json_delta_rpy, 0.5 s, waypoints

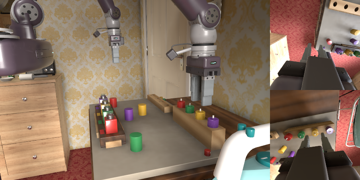R 575 -183 136, 0 0 -100, 0 -100 0, 42. L 409 320 228, 1 1 -100, -1 -100 -1, 27. Base. Camera 262 -658 291, 23 95 -22, 97 -25 -4

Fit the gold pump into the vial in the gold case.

{"right": {"position": {"x": 0.7, "y": 0.4, "z": -44.1}, "rotation": {"roll": 0.0, "pitch": -0.1, "yaw": 0.0}}, "left": {"position": {"x": 0.3, "y": 0.1, "z": -0.2}}}
